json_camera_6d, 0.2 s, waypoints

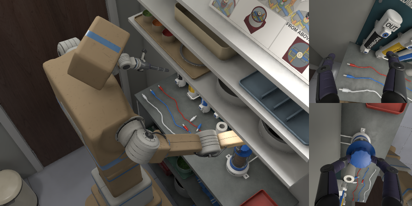R 410 198 1519, 4 60 80, -75 55 -37, 43, tips 0 -29 146, 0 31 146. L 16 -199 1860, 72 5 70, 66 28 -70, 126, tips 0 75 146, 0 -74 147. Base. Camera 1556, -4 -60 -80
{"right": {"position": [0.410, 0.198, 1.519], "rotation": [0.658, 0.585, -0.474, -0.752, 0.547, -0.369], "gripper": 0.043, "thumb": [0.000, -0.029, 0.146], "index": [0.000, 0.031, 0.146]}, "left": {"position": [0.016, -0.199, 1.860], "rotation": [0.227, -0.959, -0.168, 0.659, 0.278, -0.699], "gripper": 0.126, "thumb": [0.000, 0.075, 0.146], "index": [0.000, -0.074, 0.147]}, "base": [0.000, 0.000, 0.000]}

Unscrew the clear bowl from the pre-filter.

{"right": {"position": [0.410, 0.199, 1.518], "rotation": [0.598, 0.626, -0.500, -0.800, 0.498, -0.334], "gripper": 0.050, "thumb": [0.000, -0.034, 0.146], "index": [0.000, 0.035, 0.147]}, "left": {"position": [0.016, -0.199, 1.860], "rotation": [0.226, -0.959, -0.171, 0.659, 0.280, -0.698], "gripper": 0.126, "thumb": [0.000, 0.075, 0.146], "index": [0.000, -0.074, 0.147]}, "base": [0.000, 0.000, 0.000]}
